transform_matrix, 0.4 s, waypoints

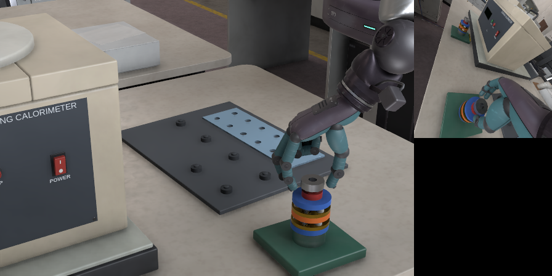R 497 373 127, 0 0 -100, 87 -49 0, 45, tips 15 17 124, 23 76 125, 6 77 125, -10 39 62, -22 40 56. Base. Camera 1063 1104 631, -42 -80 -43, -88 47 -1
matrix: 0.495 0.869 0.001 0.497 0.869 -0.495 0.000 0.373 0.001 0.000 -1.000 0.127; gripper: 0.045; thumb: 0.015 0.017 0.124; index: 0.023 0.076 0.125; middle: 0.006 0.077 0.125; ring: -0.010 0.039 0.062; little: -0.022 0.040 0.056
base: 0.000 0.000 0.000

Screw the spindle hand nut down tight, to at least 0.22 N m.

matrix: -0.346 0.938 0.001 0.496 0.938 0.346 -0.002 0.373 -0.002 0.000 -1.000 0.127; gripper: 0.035; thumb: 0.015 0.022 0.124; index: 0.023 0.072 0.125; middle: 0.006 0.073 0.125; ring: -0.010 0.041 0.066; little: -0.021 0.039 0.060
